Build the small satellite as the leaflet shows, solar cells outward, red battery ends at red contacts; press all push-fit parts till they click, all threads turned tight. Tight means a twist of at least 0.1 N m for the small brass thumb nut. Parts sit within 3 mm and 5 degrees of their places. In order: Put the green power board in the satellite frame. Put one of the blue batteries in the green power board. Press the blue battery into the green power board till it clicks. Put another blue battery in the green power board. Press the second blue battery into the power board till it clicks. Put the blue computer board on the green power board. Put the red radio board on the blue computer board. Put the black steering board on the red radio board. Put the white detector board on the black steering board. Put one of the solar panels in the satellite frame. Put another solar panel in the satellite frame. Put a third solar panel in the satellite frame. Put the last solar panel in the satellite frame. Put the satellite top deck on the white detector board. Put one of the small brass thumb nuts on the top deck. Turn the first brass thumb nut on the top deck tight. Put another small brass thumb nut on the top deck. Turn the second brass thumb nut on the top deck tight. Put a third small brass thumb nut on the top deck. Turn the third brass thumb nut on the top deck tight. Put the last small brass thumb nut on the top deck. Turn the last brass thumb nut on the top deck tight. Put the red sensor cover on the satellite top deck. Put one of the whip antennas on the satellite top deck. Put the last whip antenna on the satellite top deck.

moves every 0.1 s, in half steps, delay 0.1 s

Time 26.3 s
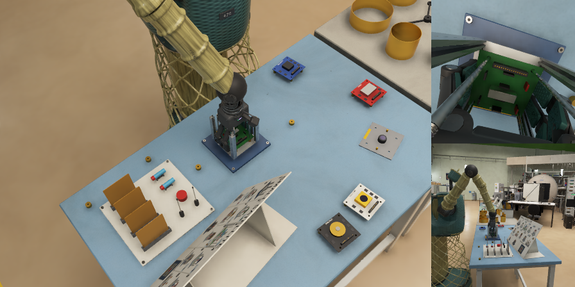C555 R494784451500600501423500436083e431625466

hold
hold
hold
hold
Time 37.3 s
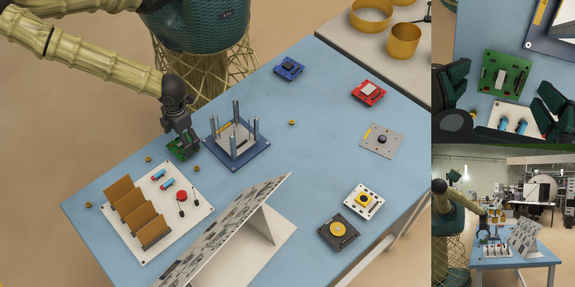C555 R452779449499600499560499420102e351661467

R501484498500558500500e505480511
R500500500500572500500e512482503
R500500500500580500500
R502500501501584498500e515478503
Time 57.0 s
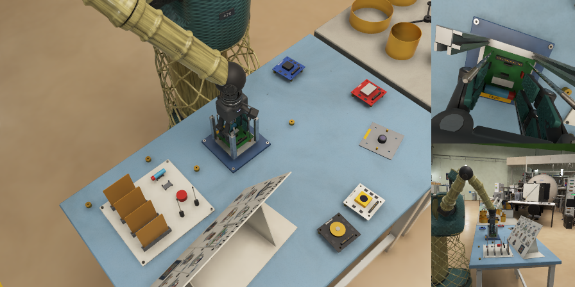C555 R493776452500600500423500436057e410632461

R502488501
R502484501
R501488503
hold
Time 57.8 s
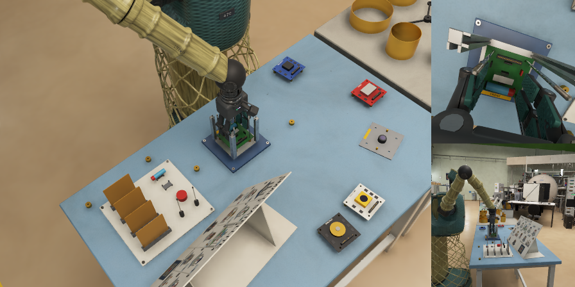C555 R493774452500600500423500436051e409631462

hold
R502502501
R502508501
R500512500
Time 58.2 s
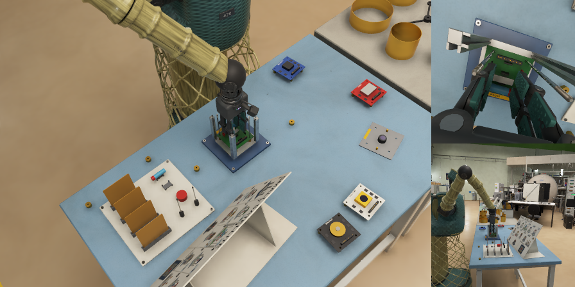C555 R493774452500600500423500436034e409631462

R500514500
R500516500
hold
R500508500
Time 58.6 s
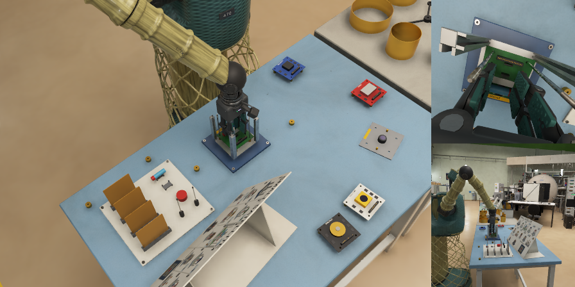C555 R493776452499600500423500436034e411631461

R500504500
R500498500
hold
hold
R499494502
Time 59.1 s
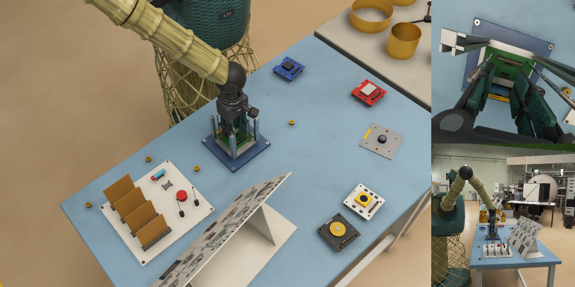C555 R493775452500600500423500436034e411631461

R500476500e479498505
R502454501e465492515
R500424500e451482529
R499398502e443474541
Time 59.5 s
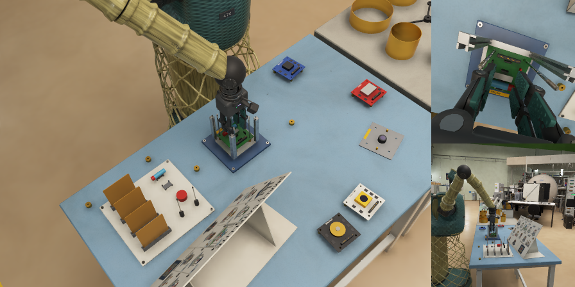C555 R493766452500600500423500436034e404629465

R497382501e437474546
R491382496502500501528e431478548
R460404480e416496542
R428438468e401514534
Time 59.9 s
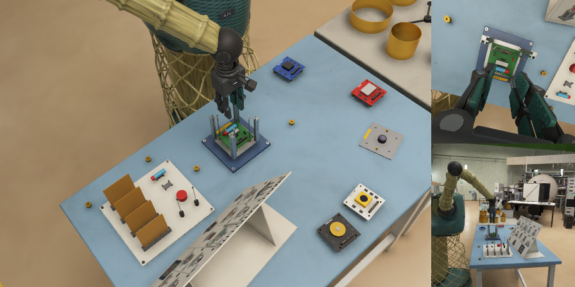C555 R491744451500600500423500436040e393625473

R404488456e400534519
R395528452e405546508
R391550450e410552504
R393554451499500502500e413556506
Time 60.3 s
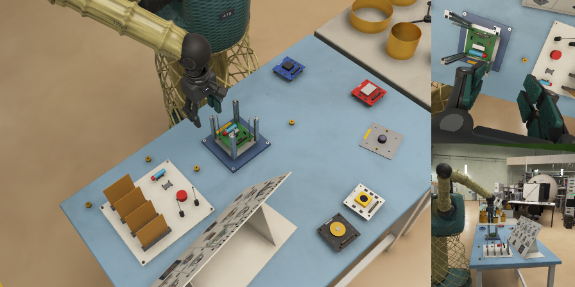C555 R471743442500600501423501436062e371631477

R392554453e416558510
R390554452e421560514
R393558451e427560515
R401562454e435558514
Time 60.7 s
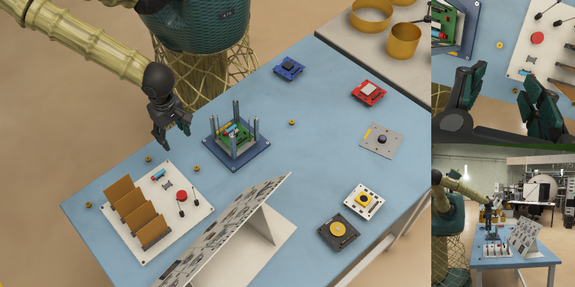C555 R448755431501600501424501436062e352645479

R422572466e457550502
R445580477e478540490
R470570487e495528482
R487550494e504516483
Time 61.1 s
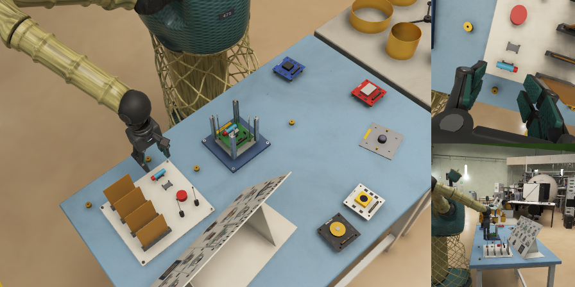C555 R433770425501600501423501436062e341657480

R497526501
hold
hold
hold
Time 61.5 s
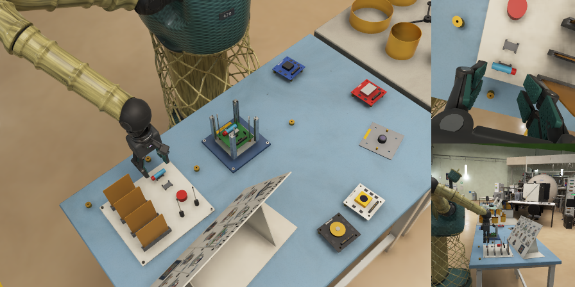C555 R432775424500600501423500436062e342659478

R502514501
R502528501
R502536501
R502536501e504514483
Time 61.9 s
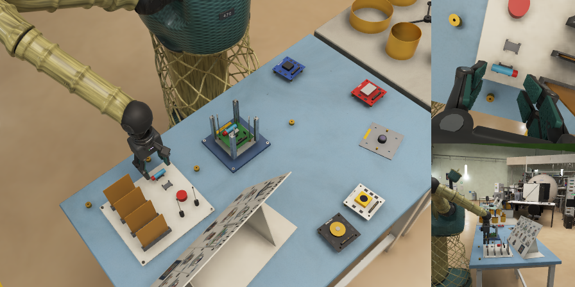C555 R432780424500600501423500436062e343660475

R502532501e503516485
R502526501e503512488
R502514501
hold
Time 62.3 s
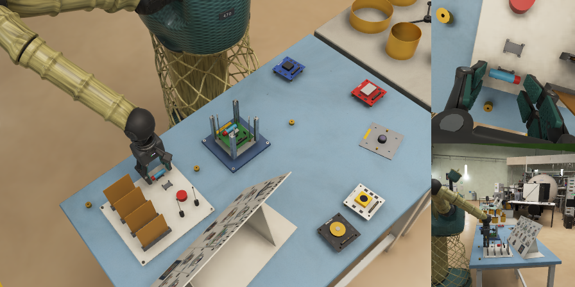C555 R432786424500600501423500436062e344662473

hold
R502498501500500500460
R500500500500500500460
R500500500500500500460
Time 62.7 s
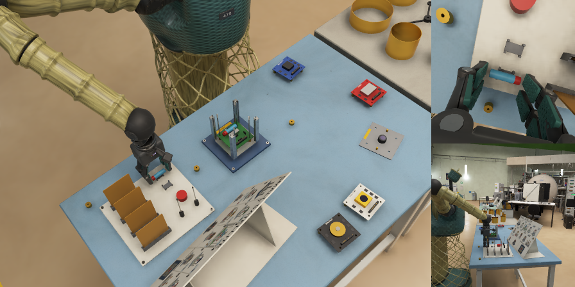C555 R432786424500600501423500436051e344662473

R501500503500500500490
R502500501500500500490
R502500501500500500490
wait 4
R502478501
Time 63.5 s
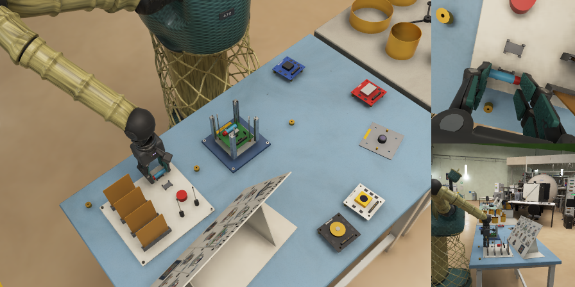C555 R432786424500600500423500436049e344662473

R502452501e491484520
R508424506e490474529
R520404509e499464530
R542396517e516452523
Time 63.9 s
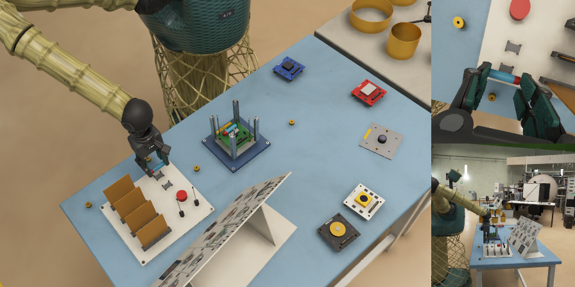C555 R434771425500600500423500436049e342657479

R564398524e533444513
R584414533e552440499
R598432540e568440489
R609448546e580440482
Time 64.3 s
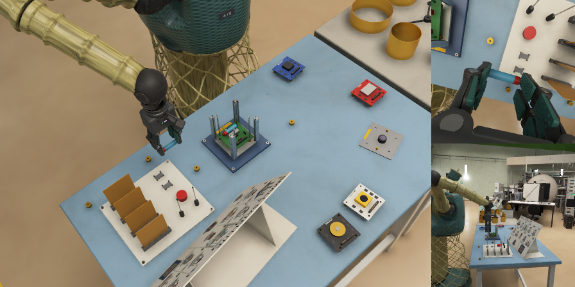C555 R448754431499600500423499436049e349647480

R614456546e588444480
R615460545e593448481
R615462545e593452484
R610466544e592456485
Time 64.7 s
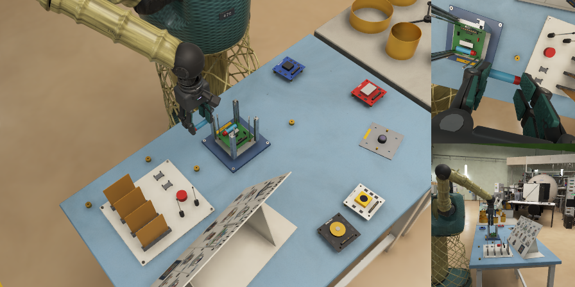C555 R474743441499600500423499436049e374631476

R603474541e588464488
R587502535e582476483
R567532529e575490476
R540546515e553502476
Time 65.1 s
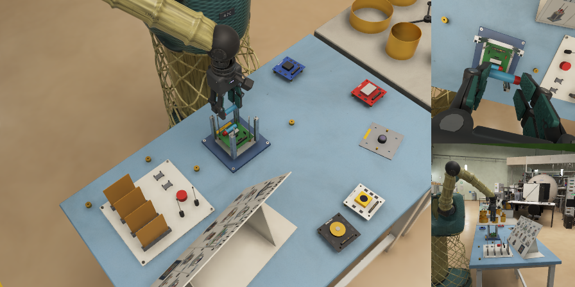C555 R493743449499600500423499436049e392625473

R518542505e528508480
R503524502
R499508502
hold
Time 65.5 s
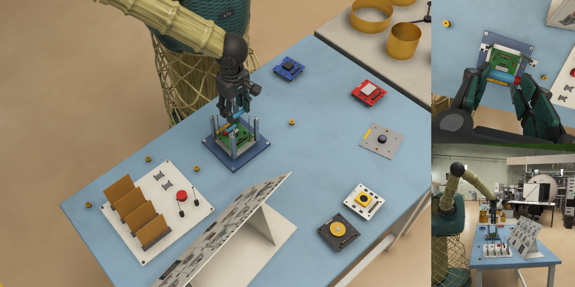C555 R495749450500600501423500436049e396626470

hold
hold
hold
hold
R500500500
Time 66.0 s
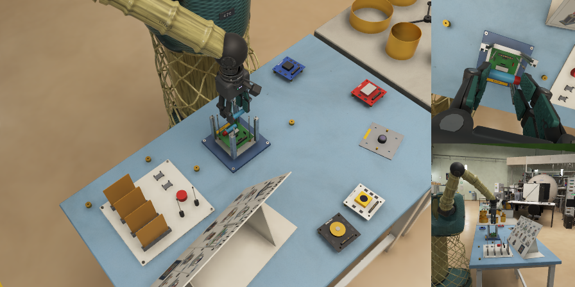C555 R495749450500600500423500436049e396626470

hold
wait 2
R501518503
R499538502
R500558500
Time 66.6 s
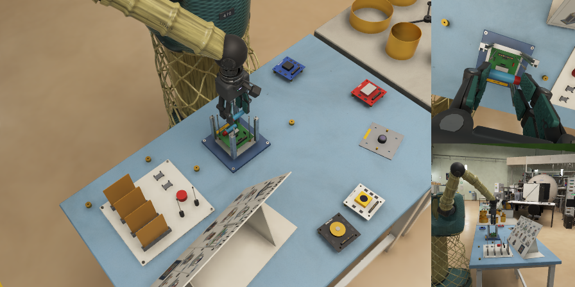C555 R495753450500600501423500436049e398626469

R500570500e532518471
R502574501e537522467
R500572500e537520470
R500558500e532516478
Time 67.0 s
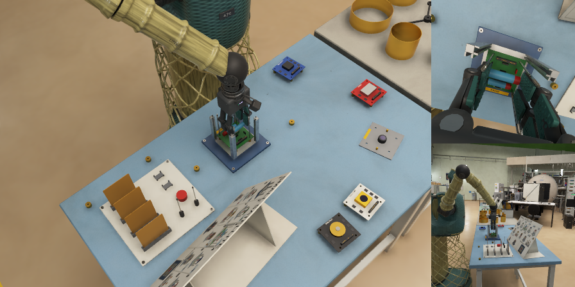C555 R495769450499600501423500436049e406631462

R499542502e525512485
R499528502e517508490
R499520502e513506492
R500512500
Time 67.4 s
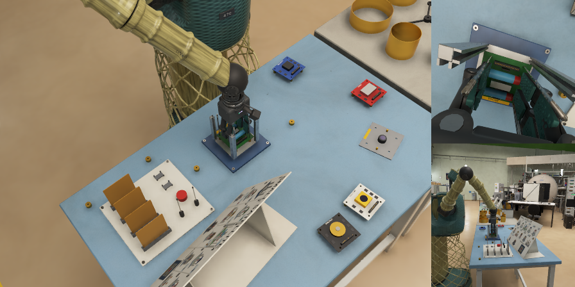C555 R495776450500600500423500436049e411633460

hold
hold
R500500500
hold
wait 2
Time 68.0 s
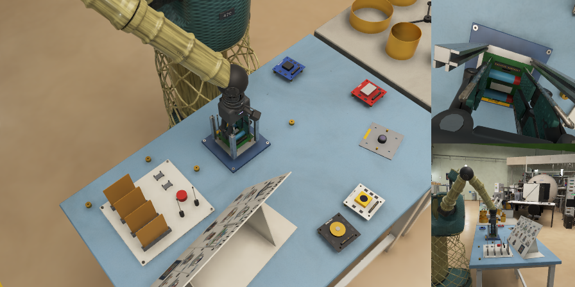C555 R495776450500600500423500436049e411633459

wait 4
R500500500500500500510
R500500500500500500508
hold
hold
R502496501
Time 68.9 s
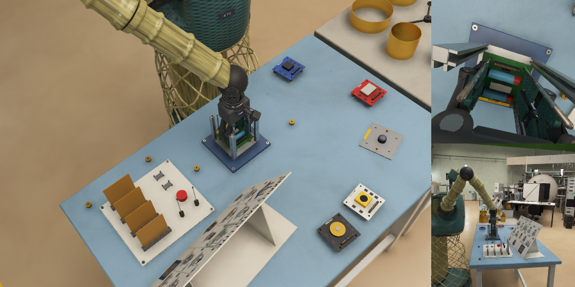C555 R495776450500600501423500436057e411633459

R502490501
R499484502
R499488502
hold
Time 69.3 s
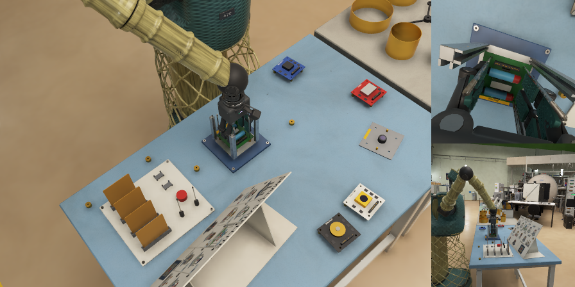C555 R495774450500600501423500436057e410632460

hold
R503500499500500500477
hold
hold
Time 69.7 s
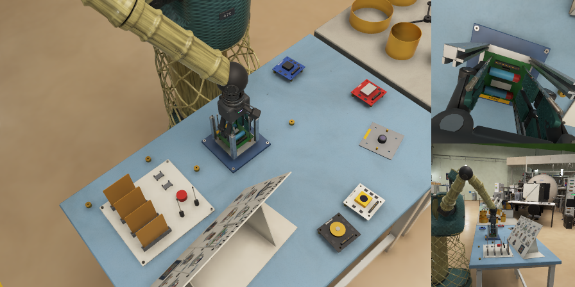C555 R495774450500600501423500436057e409632460

hold
R500502500
R499508502
R499512502
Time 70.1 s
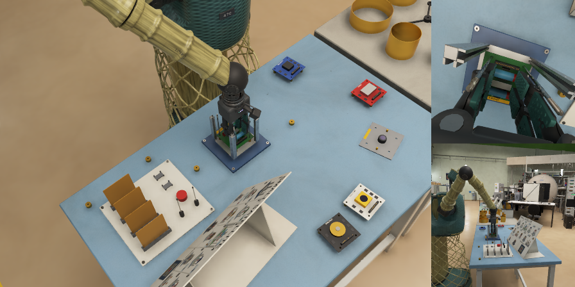C555 R495774450500600501423500436034e410632460

R500514500
R500516500
hold
hold
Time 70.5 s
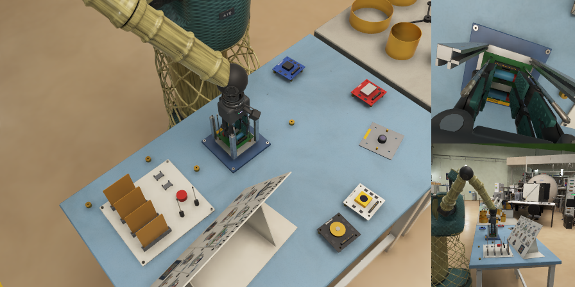C555 R495776450500600500423500436034e411632460

R500506500
R500500500
hold
hold
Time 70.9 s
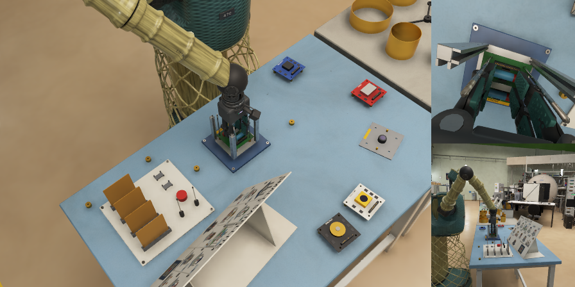C555 R495775450500600500423500436034e411632460

R502496501
R502478501e484496506
R500454500e470490516
R499426502e456480528
R501404503e448476537
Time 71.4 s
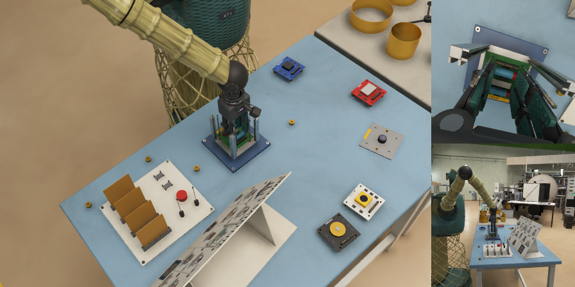C555 R494769450500600500423500436034e405629464

R502392504e447474542
R506394509502500501540e457474541
R520418531502500501540e486472534
R537450556499498502540e520472528
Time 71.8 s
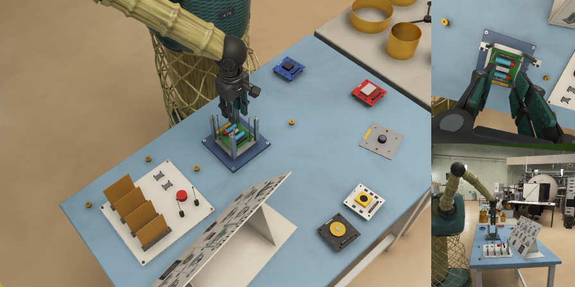C555 R495747452500600501423501436046e396624472

R551488578499496502540
R559518591502496501524
R562534598503496499500e593476505
R564538602501496498500e601480508
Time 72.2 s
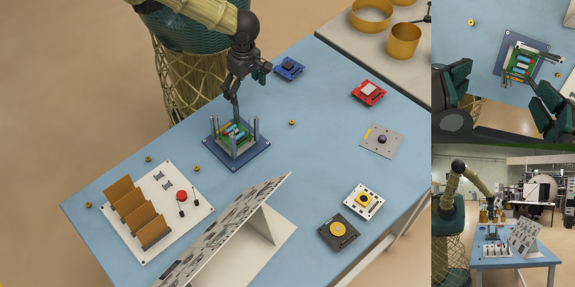C555 R505744466499600500425499434102e406618476

R564538604501496498500e607480513
R564538604501494498500e613484519
R564538604e617488524
R564538604501496498500e619492531
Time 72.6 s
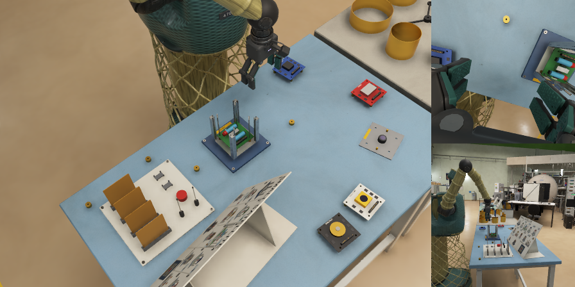C555 R520754491499600500427499431101e437613481

R566538606503496499500e621496536
R566538606503496499500e622500542
R564540602501494498500e618504547
R558546595e614510549
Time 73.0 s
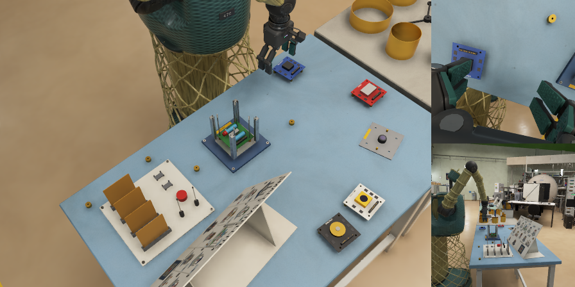C555 R533762513498600500429499429101e464612492

R546562575502496497500e610520544
R533572551
R517564528
R507548512
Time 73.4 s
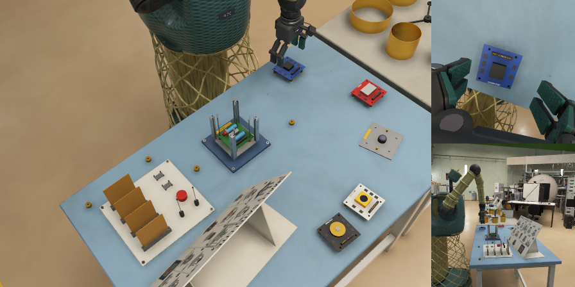C555 R542775527499600500431499428101e485616501

R501526503
hold
hold
hold
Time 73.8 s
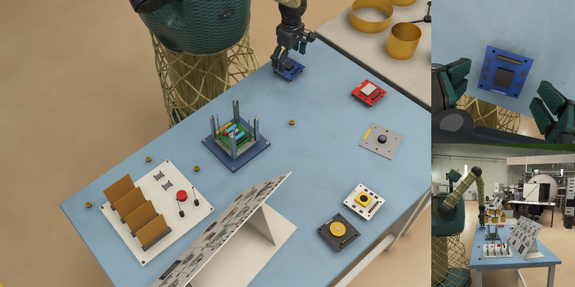C555 R542780528500600500431500428101e489617503

R503512499
R505528496
R503536495
R502536497
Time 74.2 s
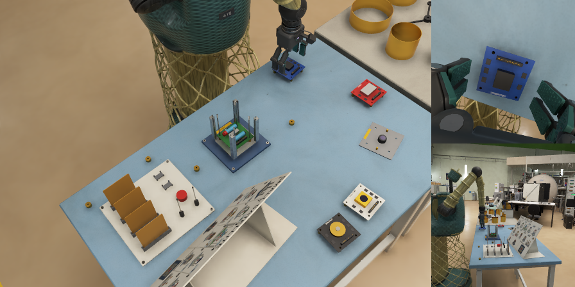C555 R543784528500600500431500428101e493620504

R501532498e530520501
R500526500500500500500e524518500
R500516500e514510505
Re505502506
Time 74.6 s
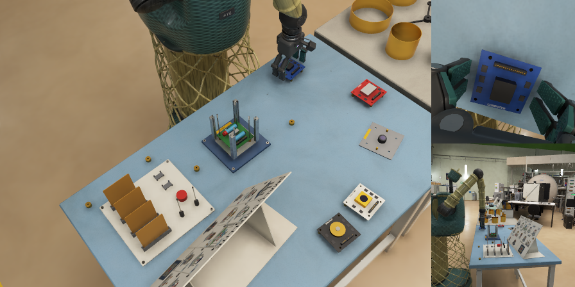C555 R543790527500600501431500428101e498623504

hold
R500498500500500500460
R500500500500500500460
R500500500500500500460
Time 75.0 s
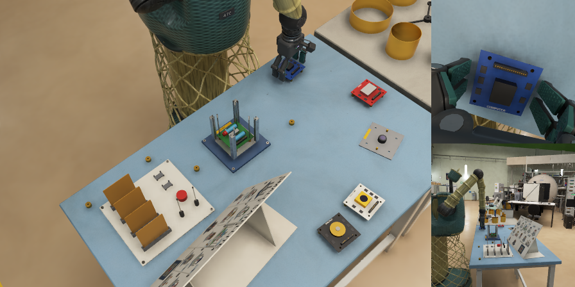C555 R543790527500600501431500428093e499623505

R500500500500500500460
R500500500500500500490
R500500500500500500490
R500500500500500500490
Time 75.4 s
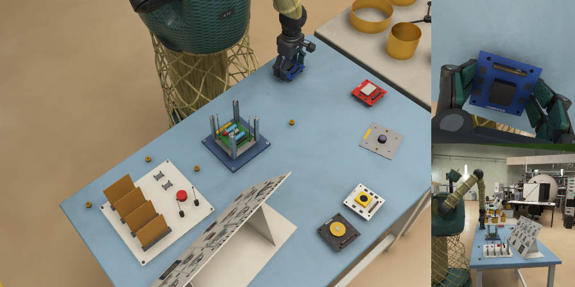C555 R543790527500600501431500428083e499623505

hold
hold
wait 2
R500478500
R498452496
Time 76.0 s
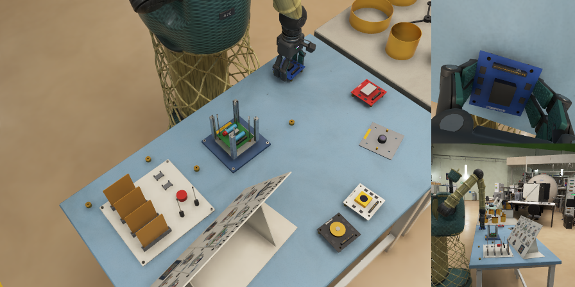C555 R543789527500600501431500428083e497622504

R490422483
R478404468
R462406442502502501500e365468435
R448418421501504503500e357480429
